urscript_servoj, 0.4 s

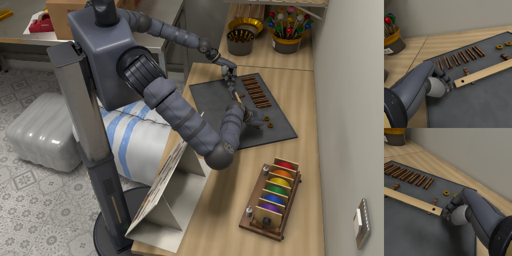R joints 28 47 -60 102 14 -46 90, 527 -177 44, 12 40 -91, 96 -28 0, 0, tips 15 40 124, 17 51 126, 7 44 68, -10 41 61, -22 40 55. L joints 54 34 -81 72 72 -27 27, 607 96 45, -12 -40 -91, -96 28 0, 0, tips 15 -40 124, 18 -51 126, 7 -43 69, -10 -41 61, -22 -40 55. Torso joints 845. Base. Camera -237 -1119 1170, 33 64 -69, 87 -49 -4
servoj([0.4814, 0.8231, -1.0518, 1.7875, 0.2387, -0.8065, 1.5714]) # right
rq_move(255) # right
set_thumb([0.015, 0.040, 0.124]) # right
set_index([0.017, 0.051, 0.126]) # right
set_middle([0.007, 0.044, 0.068]) # right
set_ring([-0.010, 0.041, 0.061]) # right
set_little([-0.022, 0.040, 0.055]) # right
servoj([0.9365, 0.5856, -1.4094, 1.2558, 1.2576, -0.4717, 0.4713]) # left
rq_move(255) # left
set_thumb([0.015, -0.040, 0.124]) # left
set_index([0.018, -0.051, 0.126]) # left
set_middle([0.007, -0.043, 0.069]) # left
set_ring([-0.010, -0.041, 0.061]) # left
set_little([-0.022, -0.040, 0.055]) # left
set_torso([0.845])
set_base([0.000, 0.000, 0.0000])

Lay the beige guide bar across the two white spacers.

servoj([0.4796, 0.8178, -1.0524, 1.7766, 0.2353, -0.7996, 1.5706]) # right
set_thumb([0.015, 0.043, 0.123]) # right
set_index([0.018, 0.048, 0.124]) # right
set_little([-0.021, 0.040, 0.056]) # right
servoj([0.9325, 0.5849, -1.4090, 1.2522, 1.2593, -0.4680, 0.4662]) # left
set_thumb([0.015, -0.044, 0.122]) # left
set_index([0.018, -0.048, 0.124]) # left
set_little([-0.021, -0.040, 0.054]) # left
set_base([0.000, 0.000, 0.0001])
